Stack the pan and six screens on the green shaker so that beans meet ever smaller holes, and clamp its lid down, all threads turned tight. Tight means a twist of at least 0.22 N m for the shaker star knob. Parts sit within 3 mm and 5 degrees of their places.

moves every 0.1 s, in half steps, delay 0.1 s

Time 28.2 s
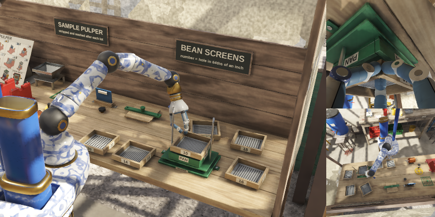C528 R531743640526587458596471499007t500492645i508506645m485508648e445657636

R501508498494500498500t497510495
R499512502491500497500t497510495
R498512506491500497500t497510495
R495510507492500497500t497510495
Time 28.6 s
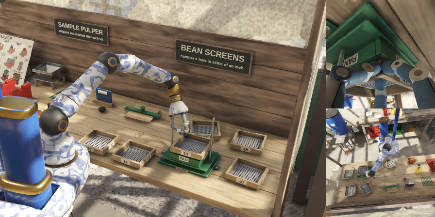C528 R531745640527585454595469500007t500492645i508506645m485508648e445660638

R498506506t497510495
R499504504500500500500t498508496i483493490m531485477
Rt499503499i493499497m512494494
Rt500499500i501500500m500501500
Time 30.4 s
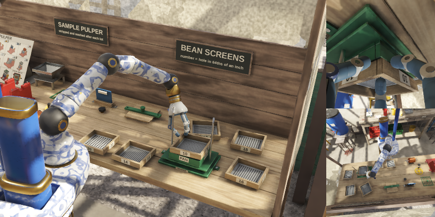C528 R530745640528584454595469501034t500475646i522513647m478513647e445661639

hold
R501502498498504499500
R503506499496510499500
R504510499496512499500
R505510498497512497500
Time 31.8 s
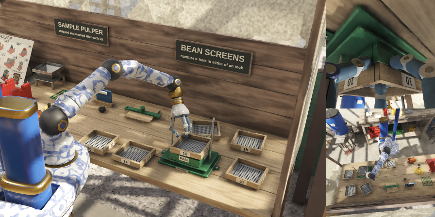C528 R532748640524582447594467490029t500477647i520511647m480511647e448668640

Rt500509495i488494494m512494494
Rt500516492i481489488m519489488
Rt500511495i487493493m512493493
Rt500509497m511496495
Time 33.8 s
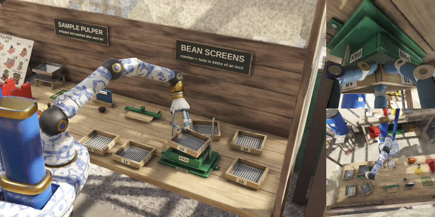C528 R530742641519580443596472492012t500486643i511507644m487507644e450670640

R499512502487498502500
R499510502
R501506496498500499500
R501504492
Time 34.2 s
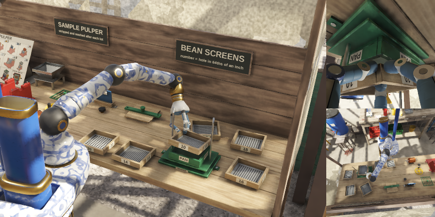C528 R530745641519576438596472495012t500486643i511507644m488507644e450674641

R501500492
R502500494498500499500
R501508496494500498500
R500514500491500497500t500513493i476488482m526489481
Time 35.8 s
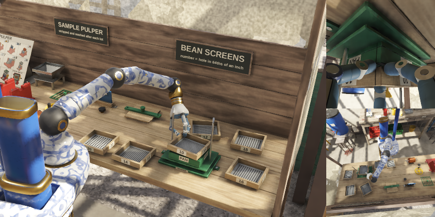C528 R530748640521572434595470497018t500483643i510510642m482509645e450679643

Ri513504503
Rt500497501i504502501m497501501
R499496497i499500500
R501494498
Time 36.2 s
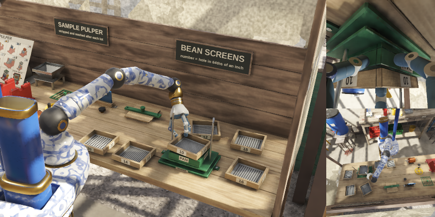C528 R530749640521572434595470497042t500472646i527515647m475515646e450679643

R501496498
Ri499500500
hold
hold
R500498500506504502500t500501500i499500500m501500500
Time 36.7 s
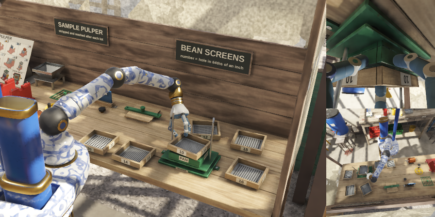C528 R531748640521572434595470497041t500472646i525515646m475514646e450678643

R502496501511508504500t500506498i492495497m508495497
R504494501515512505500t500501500i498499500m502499500
R502494501515512505500t500503499i495497498m505497498
R501496503513512505500t500511496i486492494m514492494
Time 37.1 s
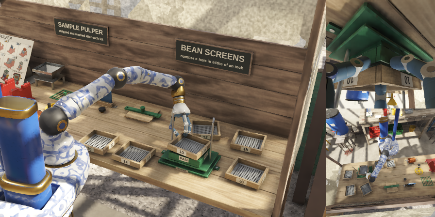C528 R531748640514579440596474487033t500475645i521512645m479512645e454677639

R502496501513510505500t500500501i499499500m501499500
R502496501509506503500t500507498i490494496m510494496
R500498500t500494503i509505504m492505504
Ri507504503
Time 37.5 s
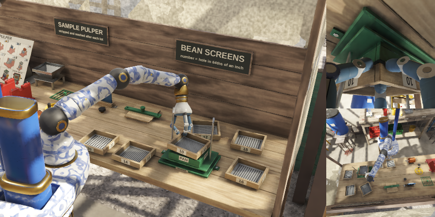C528 R531747641509583444595477481018t500480644i514508643m486508643e456677637

Rt500497503i507504504m494504504
Rt500501500i499500500m501499500
Rt500510496i487493495m513492494
Rt500503500i497498500m503498500
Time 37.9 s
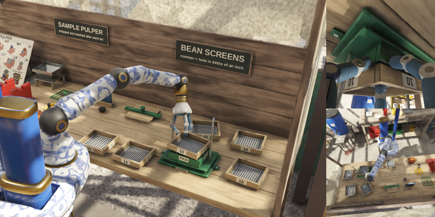C528 R531747641509583444595477481024t500479645i517510645m483510645e456677637

Rt500507498i493496497m508496497
Rt500512494i486492491m515492491
Rt500521489i476486484m525486483
Rt500520489i477487484m524487483
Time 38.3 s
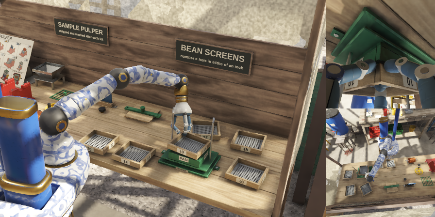C528 R531747641509583444595477481011t500486644i512507643m489506643e456677637

R500496500
R500490500t500518490m523487483
R500484500501500498500
R498480499501496496500
R496478499503490492500
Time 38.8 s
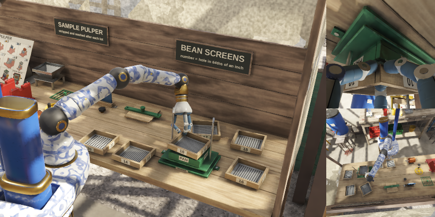C528 R531745641510583445595476481011t500486644i512507643m488507644e455674637

R496476499503488491500
R496478499505488493500
R498486499501492496500
hold
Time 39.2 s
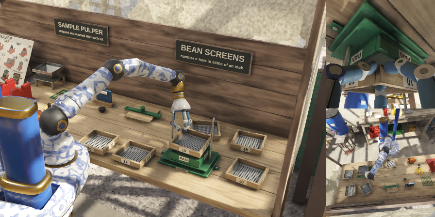C528 R531741640518584449595472488011t500486644i512507643m488507644e449665638

hold
R498512499497502501500
R498524499497504503500
R497524501
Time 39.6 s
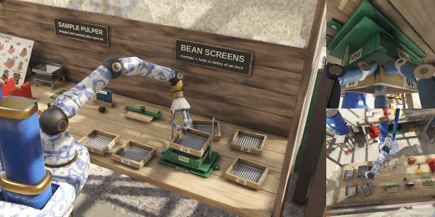C528 R530743640518584448595473488011t500486644i512507643m488507644e450667638

R500514500m524486481
R499506496
R502504494
R503502492
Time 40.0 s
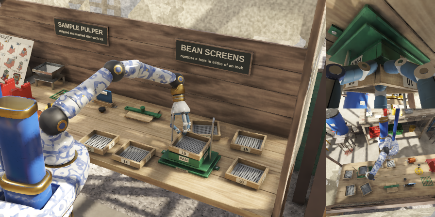C528 R530746640516584448596473487011t500486644i512507643m488507644e451668638

R502502494496500499500
R501506496494500498500
R500512500492500497500
R499512504491500497500
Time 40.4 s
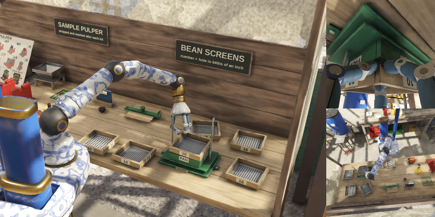C528 R531747639517583447595473488011t500486644i512507643m488506644e451669639

R498510506492500497500
R496508505
R497508503t500513494i484490491m520490487
Rt500504498i495496497m507496496
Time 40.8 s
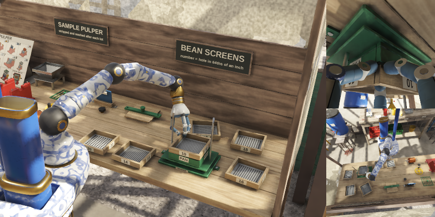C528 R530748640518580443595471489011t500487644i510508642m488506644e450672640

R499508502t500499500i501499500m500499500
Rt500498500i502500500m499500500
Rt500497500i503500501m500500499
Rt500497500i505500501m500500499
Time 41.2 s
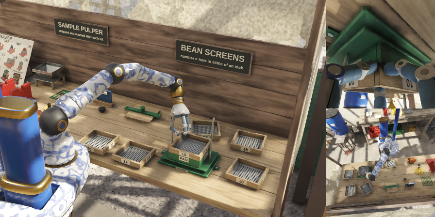C528 R530749640518580443595471489014t500485644i509509641m484508645e450672640

Rt500493501i510503503m496503500
Rt500491502i517505505m492506501
Rt500491502i521507506m490507501
Ri515505505m494504501
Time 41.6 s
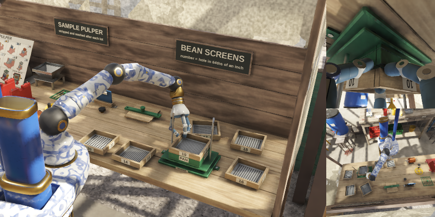C528 R530749640518580443595471489029t500477645i518511644m480511645e450673640

Rt500496501i504502502
R501496498i498500501
R501494498i497499500
hold
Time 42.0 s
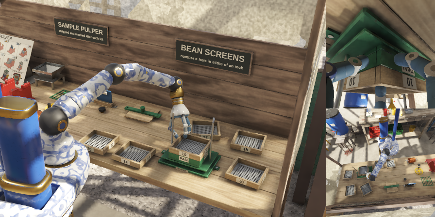C528 R530749640518580443595471489042t500472646i526515647m475514646e450672640

hold
hold
R500474500t500501500i499500499
R498452506t500506498i491495497m507496498
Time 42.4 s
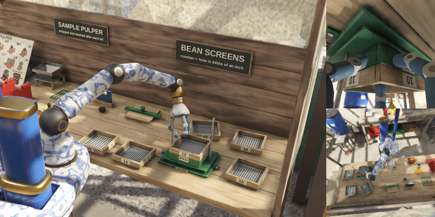C528 R530747640518580443595471489041t500472646i525514647m475514646e450671640

R494458521503500492500t500502500i498499500m501500500
R489482541506498483500t500504499i495497499m505497499
R484498562510498474500t500512496i486492494m515492494e448486532
R478504577515498469500t500501500i498499500m501499500
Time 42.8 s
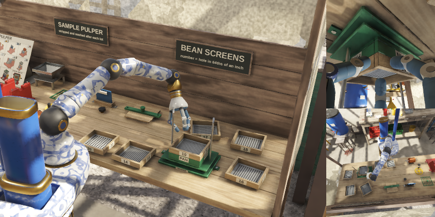C528 R529741648527580447591461488026t500478645i518510645m482511645e444667643

R476508583520498469500t500507498i490494496m510494496
R476510585522498468500t500493503i509505504m492505504
R476510583525500471500
R478510585528498474500
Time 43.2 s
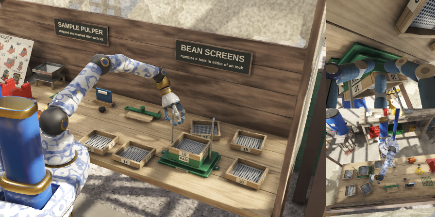C528 R525743666546579460581444482026t500478646i518510645m482511645e432665650

R479510582530498477500t500497501m496502501
R479510582531498479500
R478510584534498483500
R482510581537496486500
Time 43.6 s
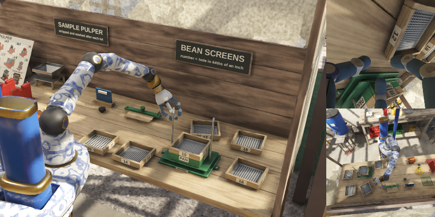C528 R521745684558578478572438469034t500475647i522512647m478513646e423665653

R482508581538496488500
R482508581539496493500
R481508582537496497500
R482508579539496499500
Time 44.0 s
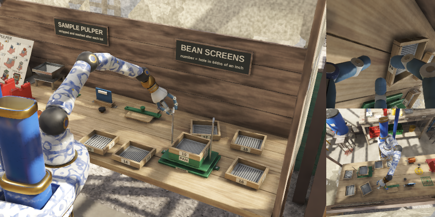C528 R517747702563578501570444455034t500475647i522512647m478513646e419665655

R481508576537496503500
R483506570534496506500
R488506557528498506500
R494504540519498505500
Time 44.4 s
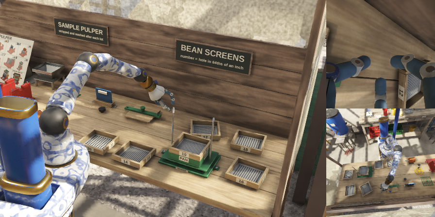C528 R513749717561577521572458445034t500475647i522512647m478513646e420666655

R496502522511498504500
hold
hold
hold
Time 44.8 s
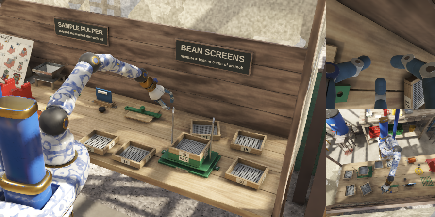C528 R513749720559577525573462443034t500475647i522512647m478513646e422666654

hold
B496497500
B490492500
B483485500
B477480500
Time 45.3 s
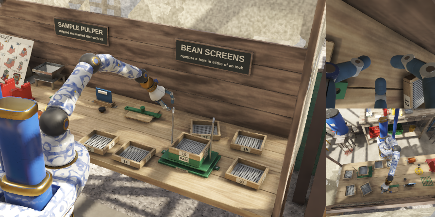C528 R515749716559577525573462443034t500475647i522512647m478513646e424666650

B471475500
B466471500
B462468500
B460466500
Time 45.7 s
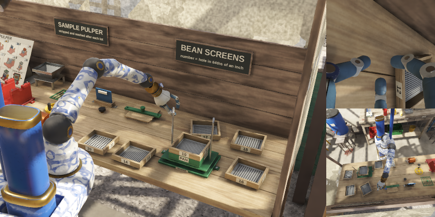C528 R523749700559577525573462443034t500475647i522512647m478513646e432666634

B459465500
B459465501
B461466501
B463468500
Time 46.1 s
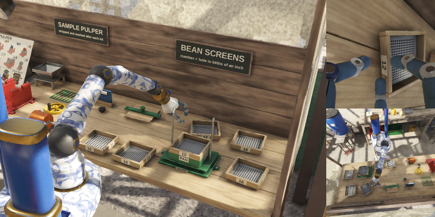C528 R532749680559577525573462443034t500475647i522512647m478513646e441666614

B467472500
B472477500
R497500501 B479482500
B485487500
